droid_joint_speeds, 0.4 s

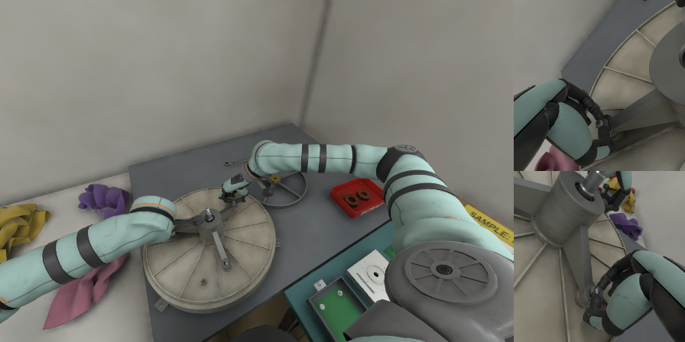R joints 55 67 -60 106 100 -54 0, 478 -192 65, -1 -1 -100, 50 87 -2, 2, tips 14 28 89, 15 50 90, 5 37 59. L joints 68 28 -69 104 66 -109 118, 476 -6 66, 0 0 -100, -100 3 0, 3, tips 14 -27 90, 16 -48 91, 6 -37 60. Torso joints 277. Base. Head -30 38. Camera 117 -44 560, 62 -39 -68, -49 -87 5

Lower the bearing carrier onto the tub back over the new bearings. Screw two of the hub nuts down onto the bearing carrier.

[-0.20, -0.24, 0.17, 0.55, -1.48, -1.26, 3.47, 1.00, 0.000, 0.002, 0.000, 0.002, -0.004, 0.000, 0.000, 0.000, -0.008, 0.01, 0.41, 0.02, -0.15, 0.38, 1.76, -3.01, 1.00, 0.000, 0.000, 0.000, 0.000, 0.004, 0.000, 0.000, 0.000, -0.007, 0.000, 0.000, 0.000, 0.000, 0.00, 0.00]
